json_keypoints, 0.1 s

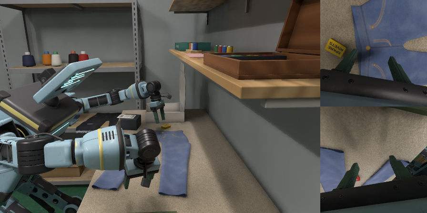R 605 -272 76, -25 37 -90, -88 -48 4, 73. L 631 365 96, 19 -11 -97, -35 -94 4, 74. Base. Camera 756 -986 561, -9 96 -27, 100 9 -1
{"right": {"points": [635.1, -316.2, 183.8, 646.3, -249.4, 74.3, 564.6, -294.4, 78.2]}, "left": {"points": [607.9, 377.9, 212.5, 615.0, 320.4, 97.4, 647.5, 408.6, 93.7]}, "base": [0.0, 0.0, 0.000]}

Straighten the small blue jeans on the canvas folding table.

{"right": {"points": [647.5, -312.7, 181.3, 668.3, -250.0, 71.5, 583.3, -280.1, 75.2]}, "left": {"points": [619.7, 380.8, 207.6, 628.8, 323.9, 93.2, 663.3, 407.0, 90.0]}}
